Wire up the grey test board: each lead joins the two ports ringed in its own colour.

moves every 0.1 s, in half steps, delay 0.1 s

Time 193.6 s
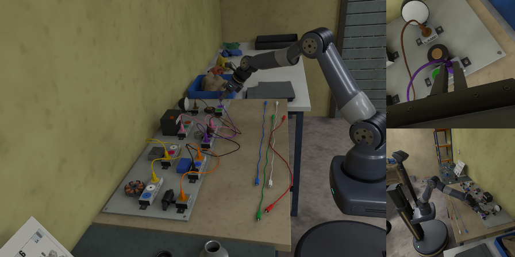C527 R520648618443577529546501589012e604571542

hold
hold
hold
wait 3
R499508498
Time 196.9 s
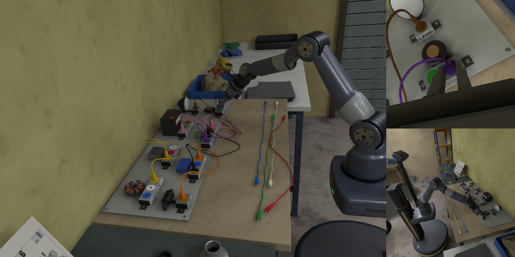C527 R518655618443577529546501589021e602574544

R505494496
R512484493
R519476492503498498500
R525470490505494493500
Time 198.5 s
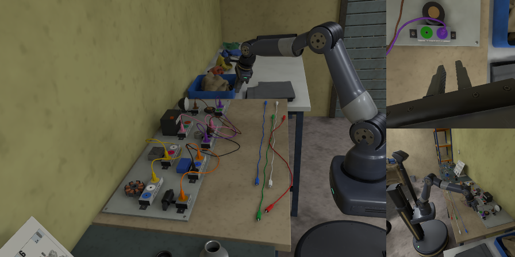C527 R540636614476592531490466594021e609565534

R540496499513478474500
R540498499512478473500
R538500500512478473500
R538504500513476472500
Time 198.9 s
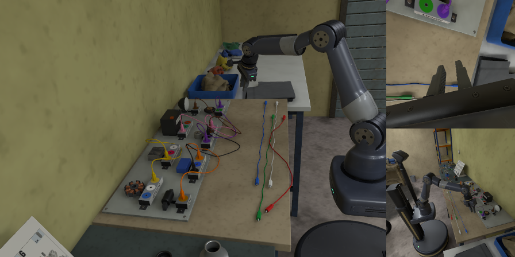C527 R549635614489592537467462586021e611563532

R537506498513476474500
R537508498513476474500
R537510501512478473500
R536512500512478473500
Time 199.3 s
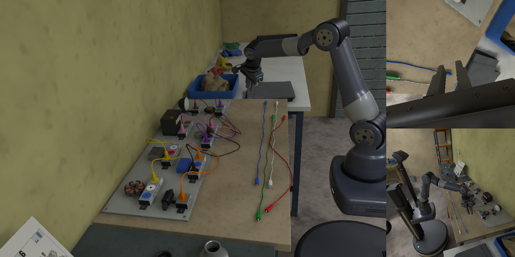C527 R557637614500590544445463575021e612561530

R534514501513476474500
R532514502513476474500
R531518503512478473500
R531520506513478472500
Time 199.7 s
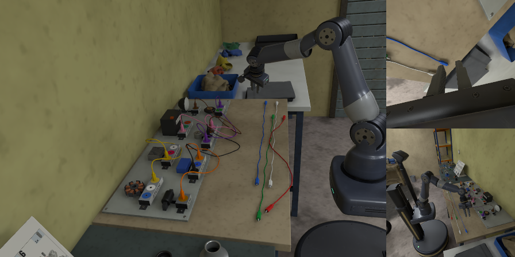C527 R564641615509584553426470560021e613560528

R529524505514478473500
R525524506513476474500
R525524508512476473500
R523526510512478473500
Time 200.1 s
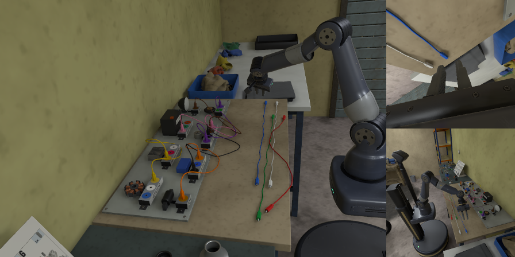C527 R569646617515576564412482543021e612561527

R520530509513478474500
R519530511513478474500
R517528509511480478500
R516526507507486484500
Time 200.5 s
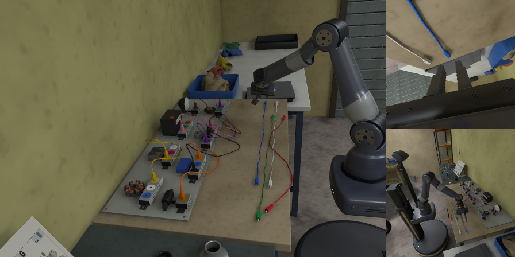C527 R573653619517566573404496527021e610562529

R512520506504492492500
R505508503
hold
R502498499500500500500
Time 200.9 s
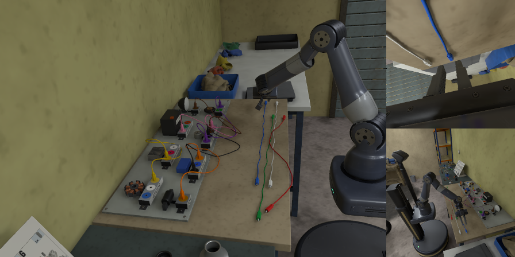C527 R575655620517565574403499523021e610563531

hold
R502502506
R505506516
R507510525500502497500
R509510531
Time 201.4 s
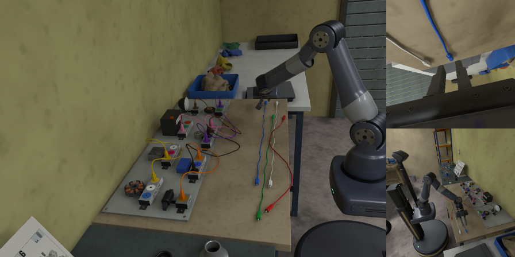C527 R575657623518564574403500524021e609564533

R509512531
R510518528
R506520523
R505522516500502500500
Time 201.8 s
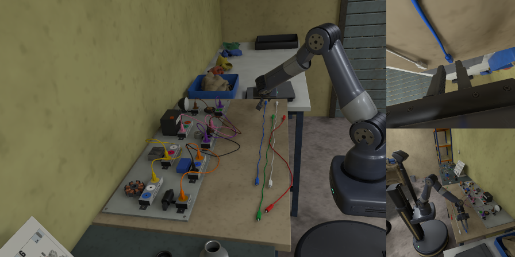C527 R577660629519564574403501524021e607567538

R503516507
R501510502
hold
hold
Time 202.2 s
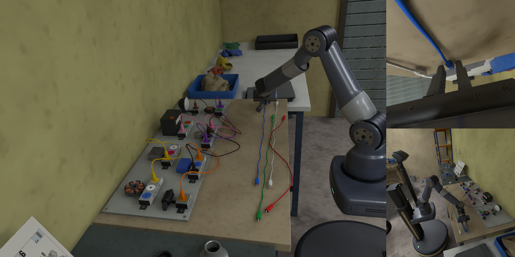C527 R577663630519564574403501525021e606569539

R502498499500500500479
hold
hold
hold
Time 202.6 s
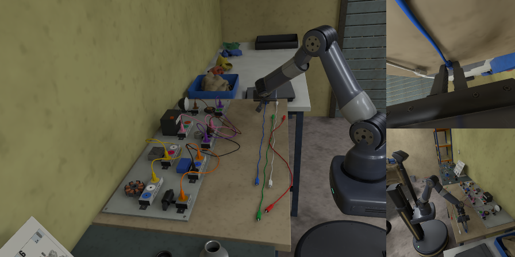C527 R577663630519564574403501525012e606569539

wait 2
R499484496
R497464493500502503500
R492438486495506509500
R485422478491512515500
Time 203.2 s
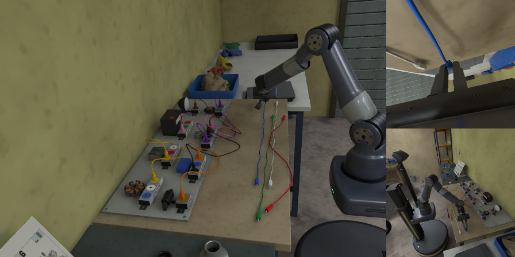C527 R576656629519566573404498527012e609565536

R474416462487516518500
R465420446485518522500
R455438431485518522500
R449460420485518522500
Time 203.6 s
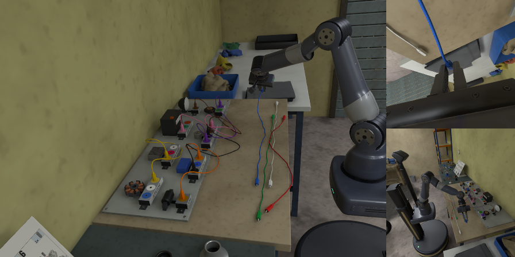C527 R569639618516576563409487540012e614560527

R444478414483520524500
R444490414483520524500
R443496413483518524500
R446494413485518522500
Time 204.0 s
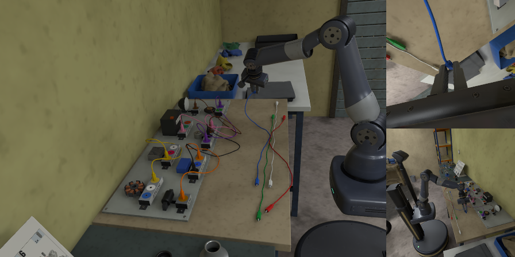C527 R556636599510585551419477554012e613558520

R446494413485518522500
R446496413483518524500
R444496411483520524500
R444494411483520524500
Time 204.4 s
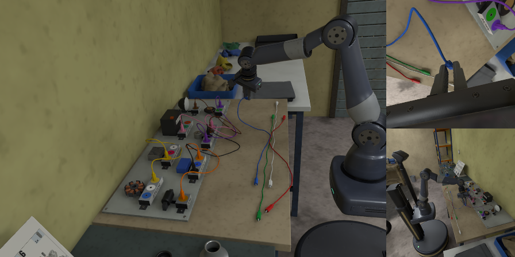C527 R544635579501592540432471568012e613557515

R446494413483518524500
R446494413483518524500
R446494410483518524500
R447496412483518524500
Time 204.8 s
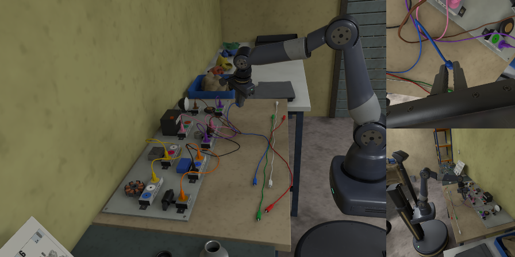C527 R532634560490595529448470580012e613556511

R447496414483518524500
R447494414483518524500
R448494413484518525500
R448496413484518525500
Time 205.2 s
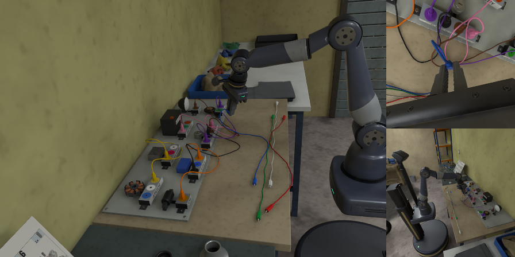C527 R521633541476595520465472590012e613556506

R448496413485518522500
R448496413483518524500
R450496415483518524500
R448496413483518524500
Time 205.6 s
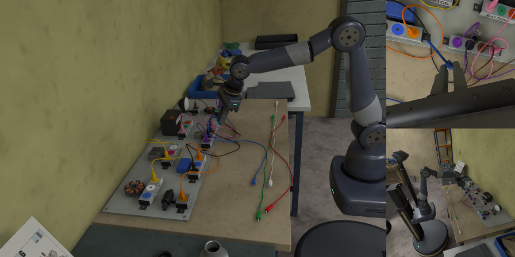C527 R509632522462592514483479596012e612556502

R448498413483518524500
R448500413483518524500
R447512417483520524500
R447530427485518522500
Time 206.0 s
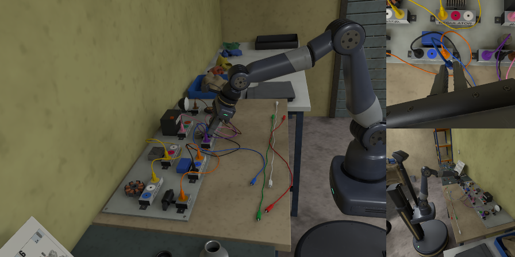C527 R497633503449585509500489599012e608557498

R453552448485516522500
R461564470486516521500
R474554490491510515500
R487538500496504508500
